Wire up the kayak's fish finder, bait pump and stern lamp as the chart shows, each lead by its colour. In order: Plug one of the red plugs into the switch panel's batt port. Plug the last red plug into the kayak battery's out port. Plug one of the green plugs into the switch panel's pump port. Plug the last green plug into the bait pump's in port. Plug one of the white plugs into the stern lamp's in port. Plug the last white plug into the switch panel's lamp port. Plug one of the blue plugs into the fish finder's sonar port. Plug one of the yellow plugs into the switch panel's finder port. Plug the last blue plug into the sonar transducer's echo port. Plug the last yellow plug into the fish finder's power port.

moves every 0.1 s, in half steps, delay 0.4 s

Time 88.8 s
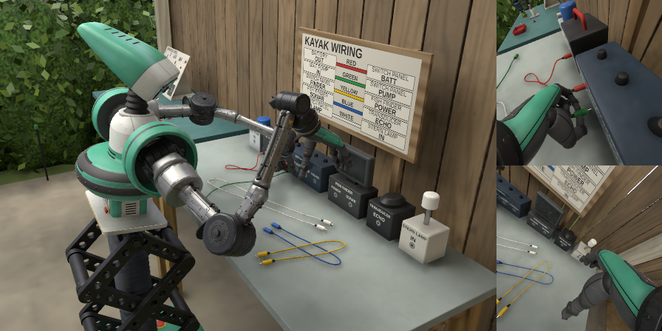C525 R544618507499600500587501549096t515488623i521606624m504606625r487607622l472604602e487637463 L538689652535593508552488415002t518466606i519443607m507454562r490456556l478458551e455620644

L518500509500492500500t503488494i503513493e512524453
L518502509t503485492i503515491r500500501e508520460
L514500507t504483491i504517490e507512470
L512500507t504482490i504519488e503506480
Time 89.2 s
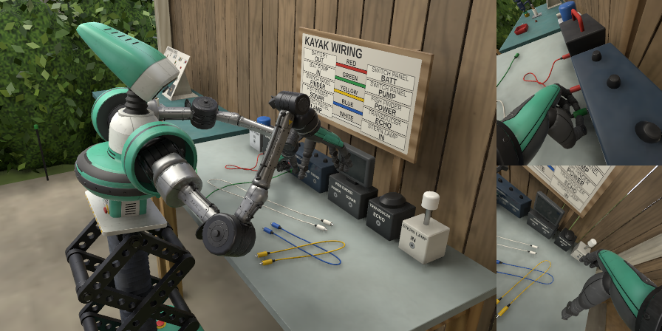C525 R544618507499600500587501549096t515488623i521606624m504606625r487607622l472604602e487637463 L541689653535593509554488417002t517465605i518442607m507454562r490457555l478458551e457622638

Lt505480488i505521486e503502486
hold
Lr500500499
hold
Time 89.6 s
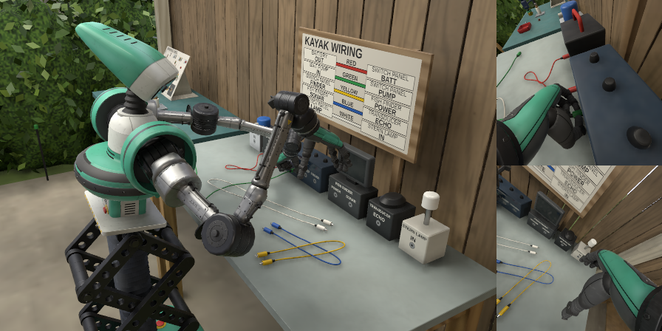C525 R543618507499600500587501549096t515488623i521606624m504606625r487607622l472604602e487637463 L542689653534593510558488419001t516465605i518442607m507454562r490457556l478458551e458626632

L508500506500502500500
L502500502500506500500
L496500500500508500500
L492500498500508500500e486500541
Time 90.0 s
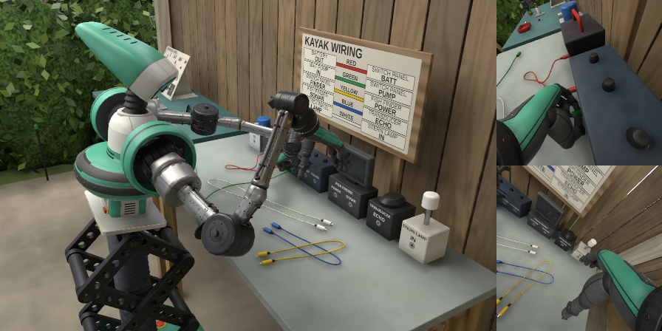C525 R543618507499600500587501549096t515488623i521606624m504606625r487607622l472604602e487637463 L543689654534593511558488419001t515464605i518442607m507454562r490457556l478458551e458626632

L492498496500506500500e489506531
Le493504516
hold
hold
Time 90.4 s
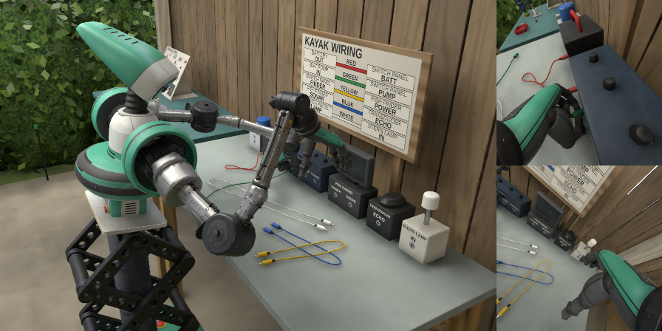C525 R544618507499600500587501549096t515488623i521606624m504606625r487607622l472604602e487637463 L542689653535593510554488417001t516465605i518442607m507454562r490457556l478458551e457625637

L496498498
L498498500t502479486
hold
hold
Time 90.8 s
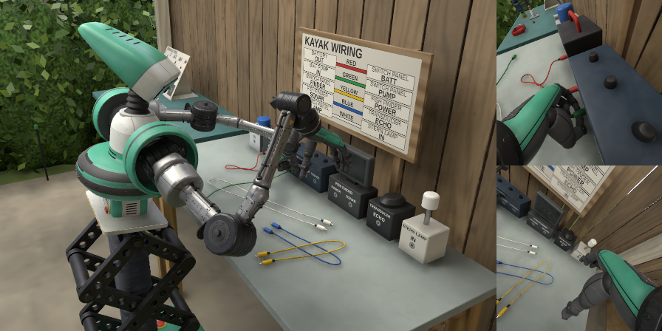C525 R544618507499600500587501549096t515488623i521606624m504606625r487607622l472604602e487637463 L542689653535593509553488416001t518465606i518443607m507454562r490457556l478458551e456626640

hold
Lt502482489i504518488
L496498498t501492496i502508496
L494498498t500501500i500501500
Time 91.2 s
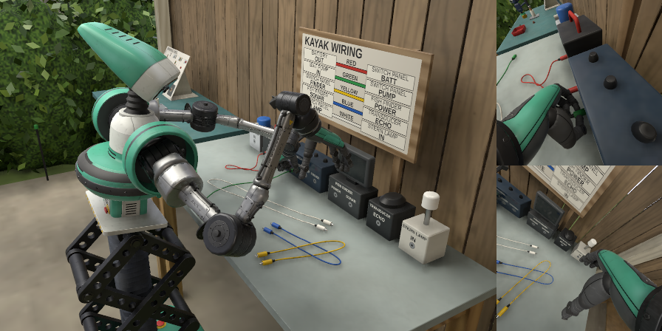C525 R544618507499600500587501549096t515488623i521606624m504606625r487607622l472604602e487637463 L542689653535593509553488416001t517465606i518443608m507454562r490457556l478458551e456626640

Lt500501500i499499500
Lt500502499i499499499
Lt500502499i500498499
Lt500504500i500496499r500500501
Lt499507501i499492500m500501505r500501502l500500503
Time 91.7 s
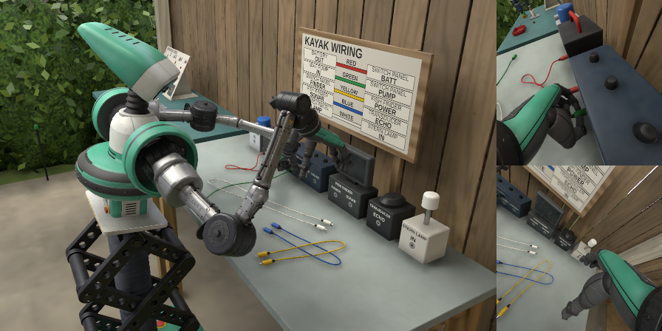C525 R544618507499600500587501549096t515488623i521606624m504606625r487607622l472604602e487637463 L541689653535593509553488416003t517466606i519442608m507454562r490457556l478458551e456626640

Lt500504500i499494500m500502507r500502506l500501504
Lm500502507r500501504l501502506
Lt500499500m500500506r500501506l501501503
Lm500500505r500501505l500500502
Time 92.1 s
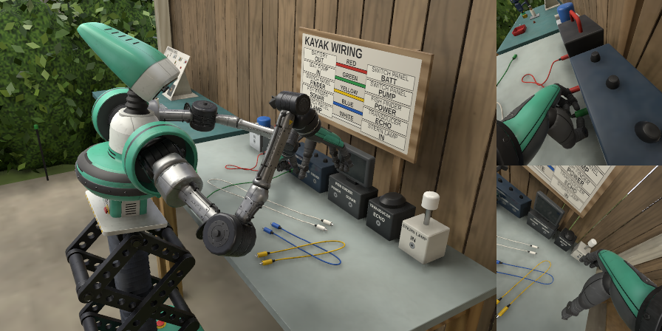C525 R544618507499600500587501549096t515488623i521606624m504606625r487607622l472604602e487637463 L541689653535593509553488416007t517469606i518439607m507454562r490457556l478458551e456626641

Lr500502503l500500502
L500490500r500500502
L498476498r500500501
L484460491
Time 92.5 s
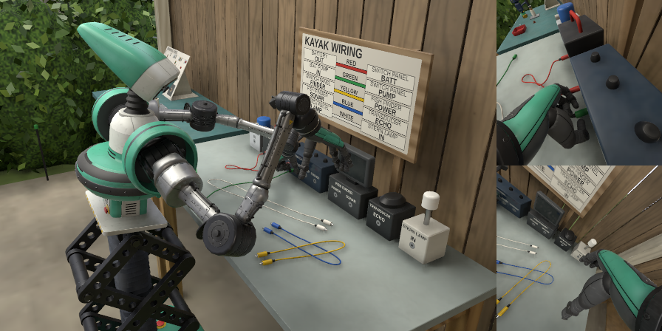C525 R544618507499600500587501549096t515488623i521606624m504606625r487607622l472604602e487637463 L541689653535593509553488416013t517473606i517433607m507457571r490459562l478460557e456626641

L463452482l501501501
L439462481500496500500
L419480486500490500500
L406494511500480502500
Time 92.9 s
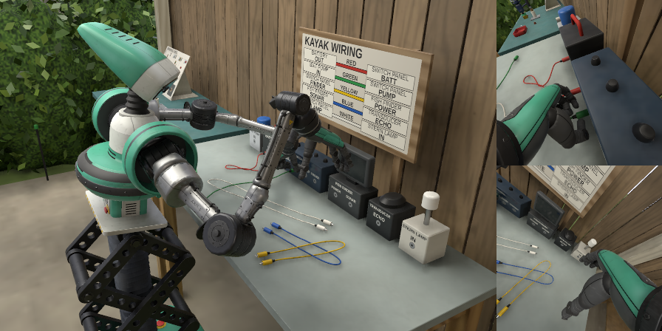C525 R544618507499600500587501549096t515488623i521606624m504606625r487607622l472604602e487637463 L541686653535593509553488416013t517473606i517433607m507456574r490460566l478460559e456625641

L400496539502470504500e453482564
L395496561502462504500e451458560
L387496568504458504500e449438555
L383496572504454504500e444442551
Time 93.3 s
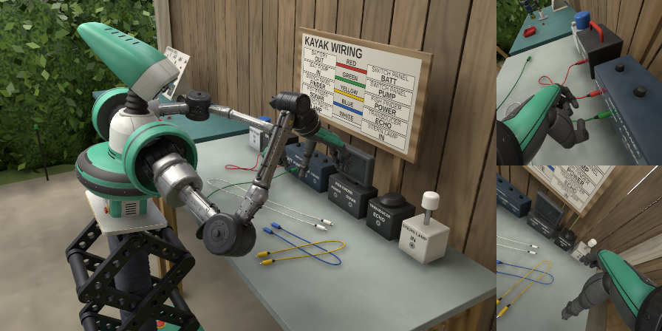C525 R544618507499600500587501549096t515488623i521606624m504606625r487607622l472604602e487637463 L528680650536593511556488418013t517472606i517433607m507456574r490460566l479461559e450620653

L383500572502454506500e438448547
L383502572502454506500e436468545
L385504572502454506500e430486545
L383508572502454506500
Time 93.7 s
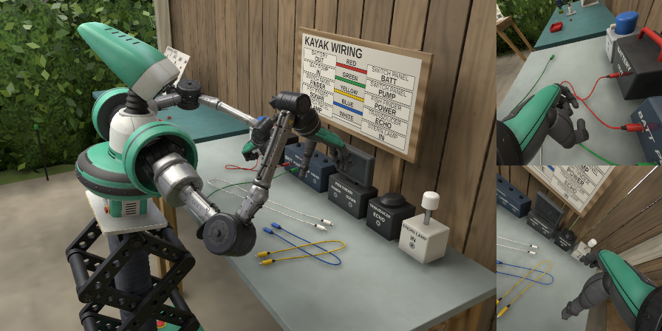C525 R544618507499600500587501549096t515488623i521606624m504606625r487607622l472604602e487637463 L506679662530593522575491435013t517472606i517433607m507456574r490460566l479461559e440613666

L383510572502456506500
L385512572502456506500
L385514572502456506500
L385516572502456506500
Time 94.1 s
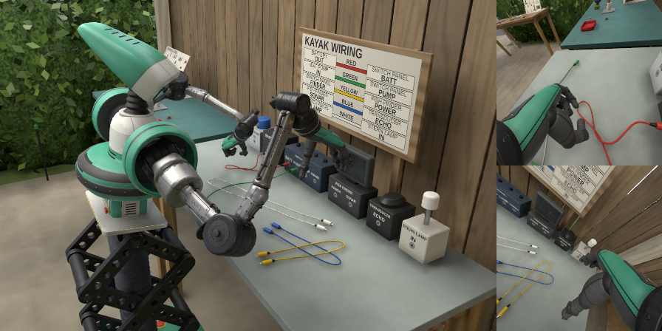C525 R544618507499600500587501549096t515488623i521606624m504606625r487607622l472604602e487637463 L483679676520593531592493461013t517472606i517433607m507456574r490460566l479461559e426606675

L385518570502456506500
L393518567502458504500e419512514
L405516561500462504500
L432512543500472504500
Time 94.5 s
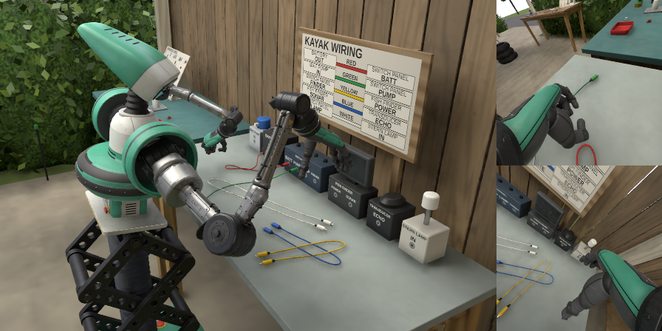C525 R544618507499600500587501549096t515488623i521606624m504606625r487607622l472604602e487637463 L459682690507593536599497490013t517472606i517433607m507456574r490460566l479461559e409608683

L459506524500484502500
L482502509
L494500502500498502500
hold
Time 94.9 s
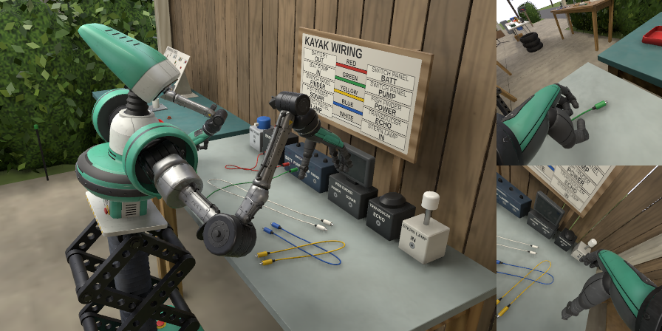C525 R544618507499600500587501549096t515488623i521606624m504606625r487607622l472604602e488637463 L437686703494593537598499518013t517472606i517433607m507456574r490460566l479461559e392611686

hold
hold
hold
hold
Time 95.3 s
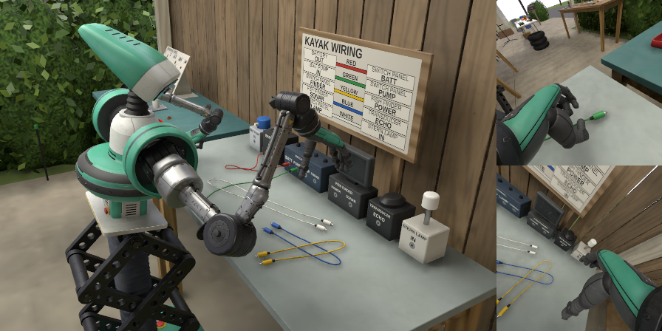C525 R544618507499600500587501549096t515488623i521606624m504606625r487607622l472604602e488637463 L434686705491593536597500523013t517472606i517433607m507456574r490460566l479461559e388612686

L502498500
hold
hold
L500500500
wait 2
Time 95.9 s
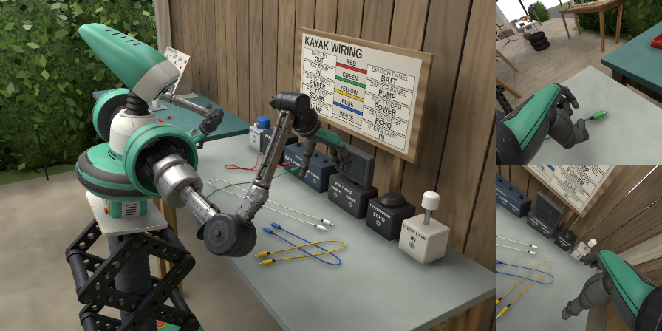C525 R544618507499600500587501549096t515488623i521606624m504606625r487607622l472604602e488637463 L434686705491593536597501523013t517472606i517433607m507456574r490460566l479461559e389612686

L498504506
L497510516
L491522530500502498500
L490532543500504498500
L490530539
L493522524502502500500
L496518510
